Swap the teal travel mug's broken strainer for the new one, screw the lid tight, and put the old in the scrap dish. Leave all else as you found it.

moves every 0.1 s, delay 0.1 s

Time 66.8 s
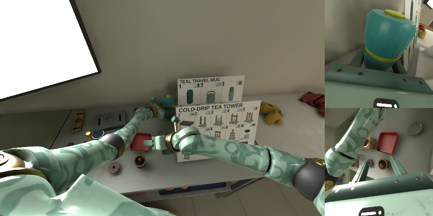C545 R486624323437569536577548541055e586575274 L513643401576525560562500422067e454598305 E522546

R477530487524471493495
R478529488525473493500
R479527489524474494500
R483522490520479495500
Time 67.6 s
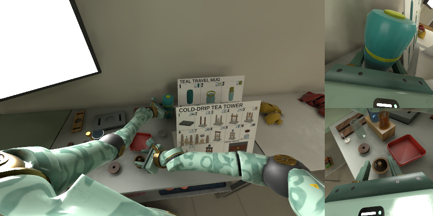C545 R471643315427562530538500593050e572578277 L513643401576525560562500422067e454598305 E522546

hold
L500499500
hold
hold
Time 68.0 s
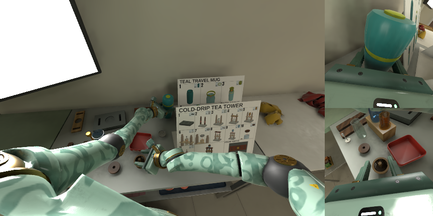C545 R471643315427562530538499593050e572579277 L513643401576526560562500422067e454598305 E522546

hold
hold
R497505501500500500494 L500499499500500500517
R495511502500500500490 L499499499
R494513502 L494497496
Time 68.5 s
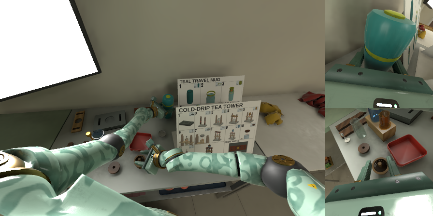C545 R470645315427562530538500593040e571579277 L512643401576526560562500422083e453598304 E522546

R494511502500500500487 L487493490
R496508501 L477484482
R497504500500500499473 L470475476
L471466474
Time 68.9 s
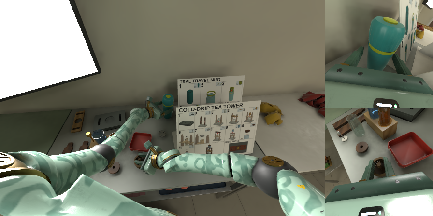C545 R468649316427562530537500593014e567580276 L505639395575526561563500422084e445604297 E522546

L475463477
L483470483
L490481490
L495490495
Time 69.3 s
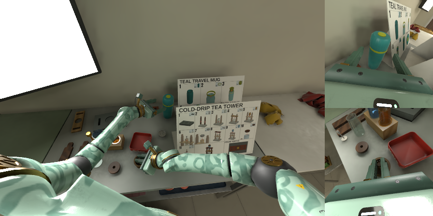C545 R468649316428562530537499593012e566580277 L496626387575526561563500422084e426607288 E522546

hold
hold
hold
R500493500
